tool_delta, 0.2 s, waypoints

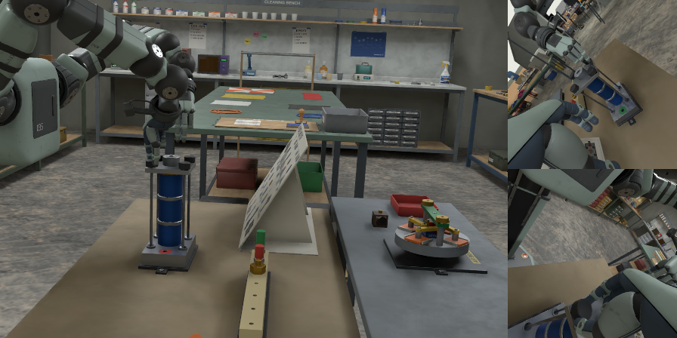R -209 266 1287, 1 100 0, -39 0 92, 10, tips 11 23 104, 13 55 105, 6 36 56, -9 34 51. L -181 251 1540, 0 100 0, -21 0 98, 52, tips 12 -7 105, 20 -71 105, 5 -71 105, -9 -34 55. Base. Camera 502, 1 21 98, 100 -4 0

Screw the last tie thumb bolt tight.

R502499499500500554490t505517495i502482494m500500497r500500499 L500500500500500500501t500500500i500499500m500499500r500500500 B500500500
